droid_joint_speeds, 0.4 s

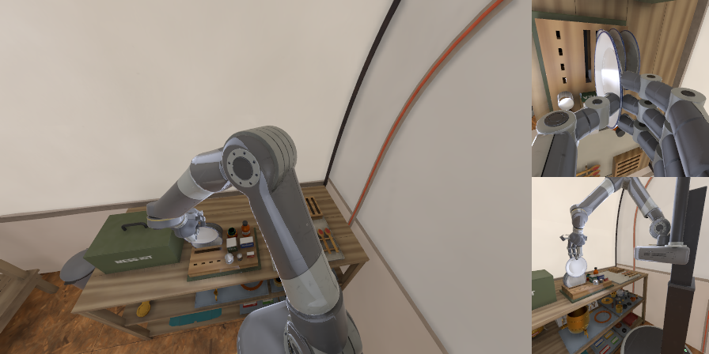R joints -15 29 33 113 -72 50 80, 542 308 288, 42 -9 -90, 90 -7 43, 0, tips 0 -12 175, 30 8 177, 0 10 178, -30 7 177. Torso joints 840. Base. Camera 22 134 959, 74 -21 -64, -27 -96 0

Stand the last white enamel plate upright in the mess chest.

[-0.17, 0.25, -0.20, 0.03, -0.32, -0.18, 0.45, 1.00, 0.000, 0.000, 0.000, 0.000, 0.000, 0.000, 0.000, 0.000, 0.000, 0.000, 0.000, 0.000, 0.000, 0.000, 0.000, 0.000]
